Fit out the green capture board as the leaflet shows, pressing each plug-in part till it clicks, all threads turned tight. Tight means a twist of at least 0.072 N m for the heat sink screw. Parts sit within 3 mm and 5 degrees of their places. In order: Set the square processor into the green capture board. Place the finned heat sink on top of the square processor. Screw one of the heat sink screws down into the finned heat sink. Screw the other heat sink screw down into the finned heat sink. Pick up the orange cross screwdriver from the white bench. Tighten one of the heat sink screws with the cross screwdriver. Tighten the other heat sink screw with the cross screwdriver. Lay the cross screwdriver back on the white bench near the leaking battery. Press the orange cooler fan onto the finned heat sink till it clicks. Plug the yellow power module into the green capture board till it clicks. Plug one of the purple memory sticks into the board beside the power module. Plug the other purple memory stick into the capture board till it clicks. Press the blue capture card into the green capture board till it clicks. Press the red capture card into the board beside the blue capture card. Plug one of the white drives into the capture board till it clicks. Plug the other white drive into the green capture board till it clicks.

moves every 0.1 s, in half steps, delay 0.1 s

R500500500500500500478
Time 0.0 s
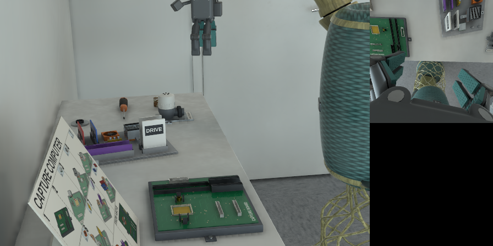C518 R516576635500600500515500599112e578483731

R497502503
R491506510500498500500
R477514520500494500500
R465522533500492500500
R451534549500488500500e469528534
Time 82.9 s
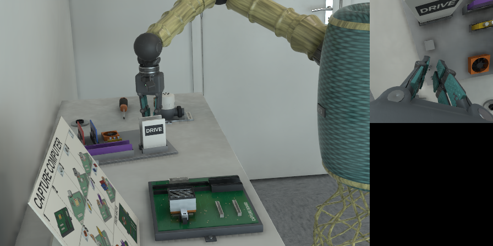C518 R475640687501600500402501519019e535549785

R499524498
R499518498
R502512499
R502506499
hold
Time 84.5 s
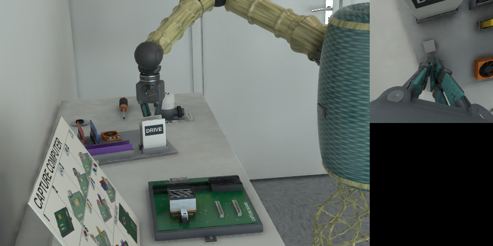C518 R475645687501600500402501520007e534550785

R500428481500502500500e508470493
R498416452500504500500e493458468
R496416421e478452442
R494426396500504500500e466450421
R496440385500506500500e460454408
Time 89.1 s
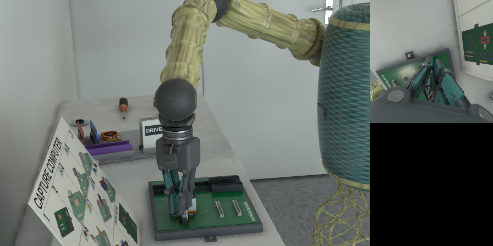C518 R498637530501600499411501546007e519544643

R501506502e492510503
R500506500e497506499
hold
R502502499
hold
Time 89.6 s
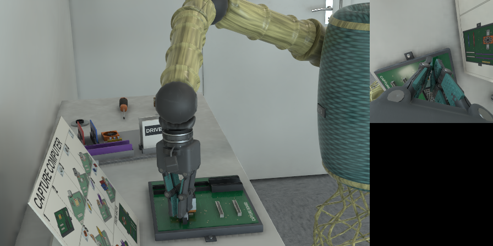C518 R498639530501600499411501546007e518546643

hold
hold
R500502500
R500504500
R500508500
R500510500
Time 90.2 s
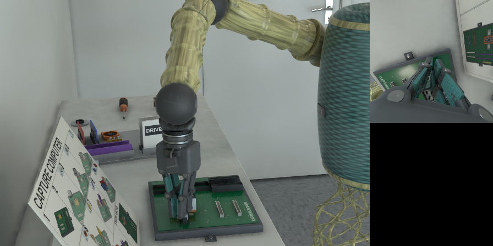C518 R498639530501600499411501546007e518546643

R500510500
R501508502
R500506500
hold
hold
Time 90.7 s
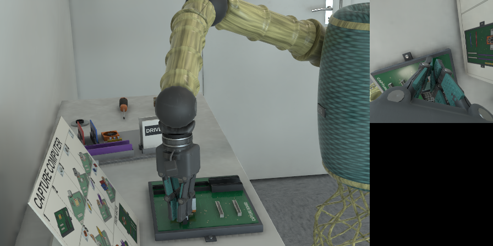C518 R498641530501600499411501546007e518547643

R497504503500536500500
R494502506500572500500e513478494
R493502509500584500500e513476495
R493502511500586500500e518472492
R495502510502586499500e522470490
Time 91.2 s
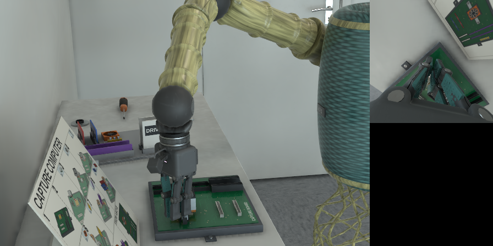C518 R497641532501600499445501583007e520543642

R498502511502580499500e522470490
R500502506501550502500e514480493
hold
hold
hold
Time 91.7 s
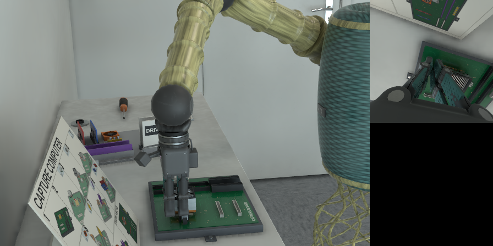C518 R496641533500600499489501599007e524537641

R502502499500500500510
R502502499500500500507
hold
hold
R499498496500474500500
R503496490500428500500
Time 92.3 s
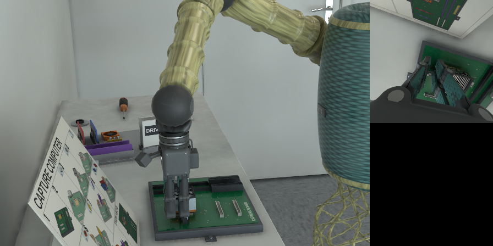C518 R496641533500600499489501599015e524537641

R506496487500398500500e474538509
R510498486500388500500e472544510
R511500490500388500500e475540508
R513500494500388500500e478536510
R515500495500388500500e481532511
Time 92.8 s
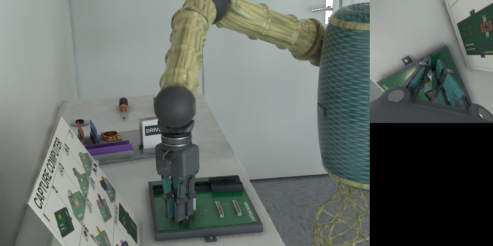C518 R498641530501600500416501554014e518546643

R516500499500386500500e481532511
R518500502500388500500e481530511
R515500506500390500500e482528515
R511500509500392500500e482526517
R511500509500392500500e482526517
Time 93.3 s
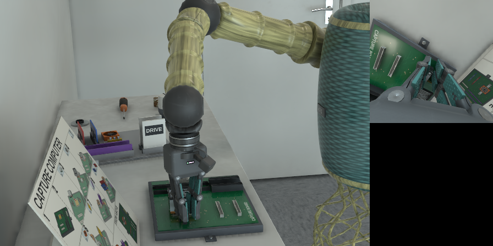C518 R502641530501600500412500453014e513554646

R510500511500394500500e482526517
R506502513500394500500e482528521
R503502514500396500500e483526519
R502504512500416500500e487520513
R502508506500458500500
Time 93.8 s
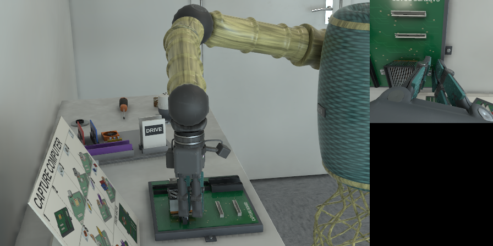C518 R504641533500600500493500400014e508562651

R501508502500490500485
hold
hold
R499506498499500498500
R501506496499520498500
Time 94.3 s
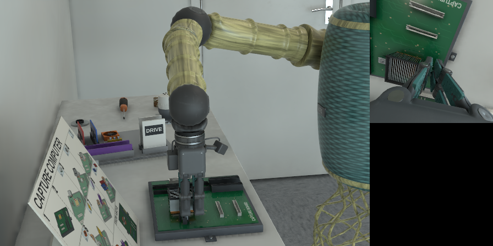C518 R504641534500600500512500401008e507563653

R499506490500562500500e508490487
R497506486500592500500e512484481
R495506485500604500500e516480480
R493506486500608500500e518478479
R489506487500610500500e517478481
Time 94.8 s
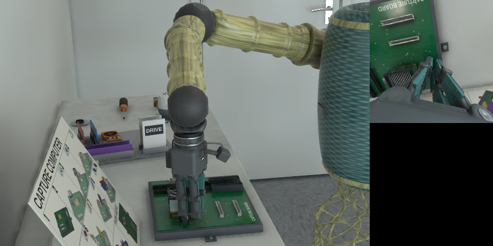C518 R504641532501600500455500411007e510559649

R488506489500610500500e516476486
R485506493500610500500e516476486
R486506496500610500500e518472485
R485506499500612500500e519472487
R484506503500614500500e519470487
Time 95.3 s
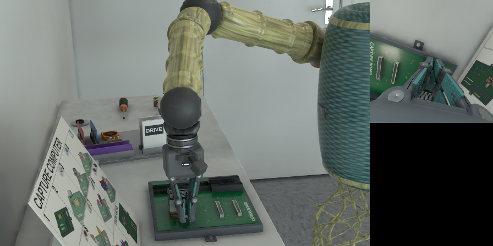C518 R500641530501600499400501492007e514552645

R485506505502614499500e521468486
R488506508502614499500e523464488
R489504512501614502500e524462490
R492504513501614502500e526460491
R496504512501602502500e526462489
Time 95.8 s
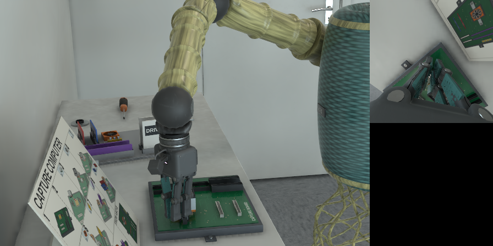C518 R497641531502600499436502577007e520543642

R498504507503558501500
hold
R500506500500504500500
hold
hold
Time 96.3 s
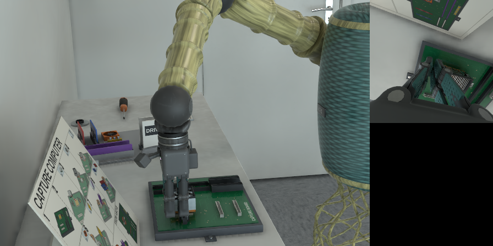C518 R496641533501600500488500599007e523538641

hold
R502504499501500502510
R502504499501500502507
hold
R500506500
R499504496500482500500
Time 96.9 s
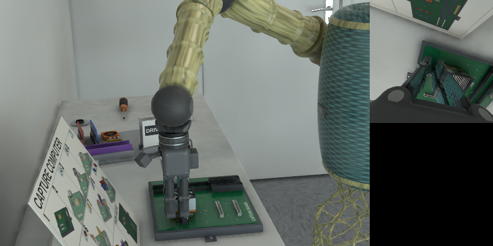C518 R496641533501600500488500599014e523538641

R502500489500438500500
R506498485498402501500e476534510
R508498487498390501500e471540514
R509498490498388501500e474538511
R514498493500388500500e479534512
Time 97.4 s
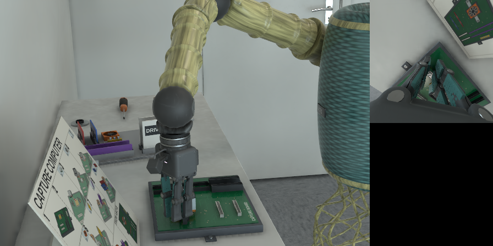C518 R497641531501600500432501573014e519545642

R517500494500388500500e480534509
R516500497500390500500e482532508
R515500501500392500500e483528512
R514500504500392500500e482528515
R513500508500392500500e482526517
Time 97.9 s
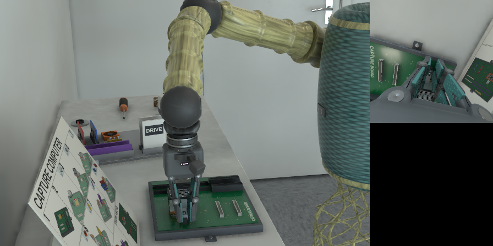C518 R501641530501600500403501478014e514553645

R511502509500394500500e483526519
R510500511500394500500e483526519
R506500513500394500500e483524519
R505502513500394500500e485522518
R502504512500406500500e486524515
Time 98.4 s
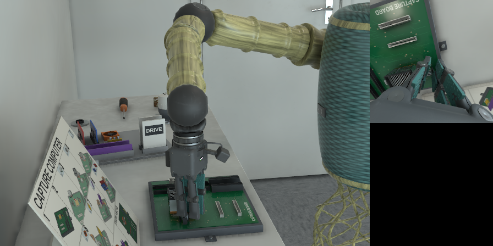C518 R504641532501600500458500409014e509560650

R501504508500446500500
R499506504500482500485
hold
hold
hold
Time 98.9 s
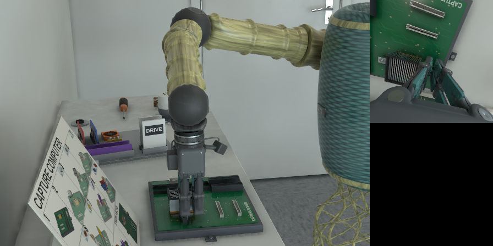C518 R504641534500600499512499401008e507563653

R501506497499510498500
R501506491499548498500e506494487
R500506487502586499500e512486481
R497506484502604499500e516480480
R495506485500608500500e516478480
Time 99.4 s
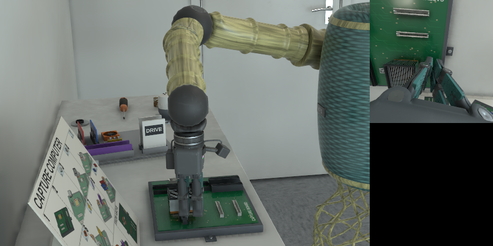C518 R504641533500600500479500402007e508561651

R491506486498610501500e516478480
R490506489500610500500e517478481
R489506491500610500500e518476483
R485506494500610500500e518474483
R486506496500610500500e518474483
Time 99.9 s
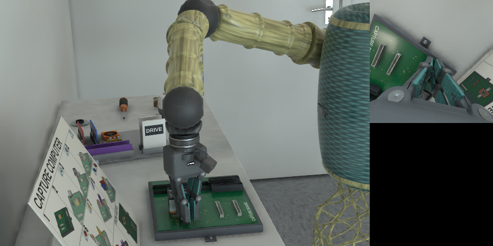C518 R501641530501600500406501467007e513555646

R485506499500612500500e519470487
R484506503500614500500e519468489
R487504506501614502500e520466491
R488504508501614502500e522464490
R491504511503614501500e527460486
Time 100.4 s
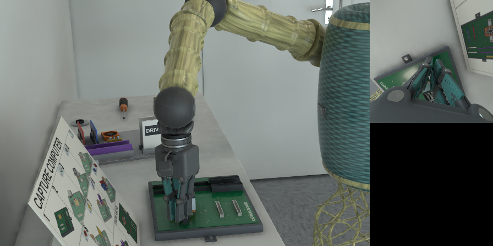C518 R498641531501600499424502565007e517547643

R494504513503610501500e529460486
R496504508501572502500
R499504503501528502500
hold
hold
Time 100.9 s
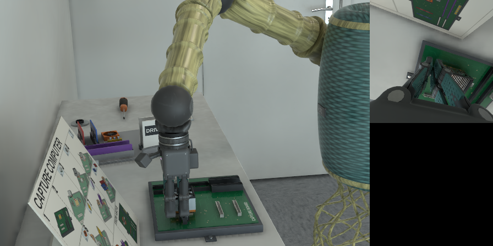C518 R496642533501600499488501599007e522539641

hold
R499504498500500500510
R499504498500500500507
hold
hold
R501504496500474500500
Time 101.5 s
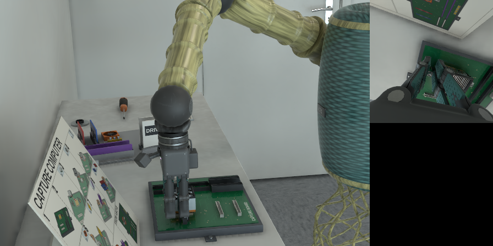C518 R496641533501600500488501599014e522539641

R502500489500430500500e483526506
R508498487500398500500e476536510
R508498487498388501500e476538510
R511498490498388501500e478536510
R513498494500388500500e478536510
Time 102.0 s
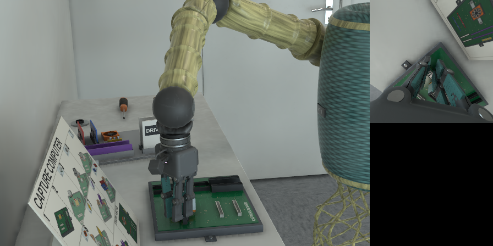C518 R497641531501600500437501578015e518546643

R515500495500388500500e480534509
R516502499500390500500e482530510
R515500501500392500500e485526512
R515500506500394500500e484526514
R513500508500394500500e482526517
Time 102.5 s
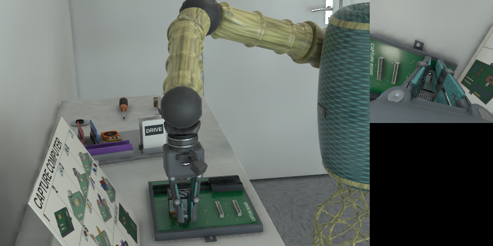C518 R501641530501600500401501483015e513554645

R512500511500392500500e482526517
R510500511500392500500e483524519
R506502513500394500500e483526519
R503502514500396500500e484526520
R501502510499414498500e488520515
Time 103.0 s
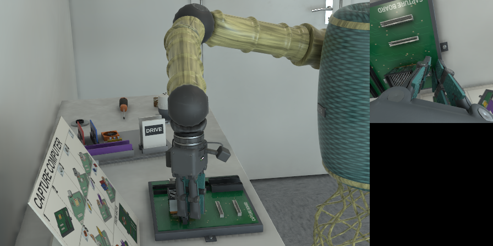C518 R504641533500600500472500404015e509561650

R500504506500454500500e493514509
R501508502500486500485
hold
hold
hold
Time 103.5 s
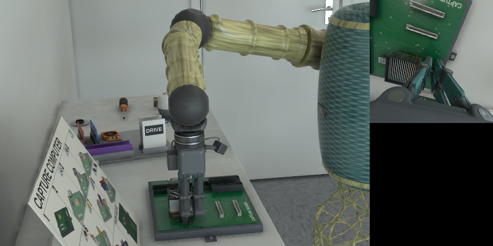C518 R504641534500600500512500401008e507564653

R501506496500516500500
R501506489500556500500
R499506485500590500500e513482483
R497506484500604500500e514482480
R493506486499608498500e514482480
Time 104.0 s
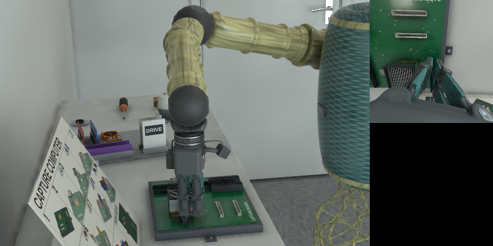C518 R504641533500600500475500403007e508561651

R491506486500610500500e517478481
R488506489500610500500e517476481
R487506492500610500500e516476486
R485506494500610500500e516474486
R485506499500610500500e518472483
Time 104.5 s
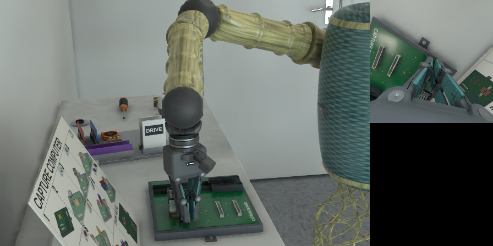C518 R502641530501600500408501461007e513555646

R485506501501612502500e519470487
R485506505503614501500e519470489
R486504507500616500500e521464488
R489504510501616502500e524462490
R492504513501614502500e525460487
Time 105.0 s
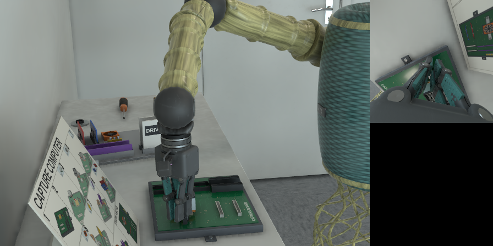C518 R497641531502600499427502568007e517547643

R496504512503602501500e526462489
R498504507503562501500
R499504503500522500500
R500504500500504500500
hold
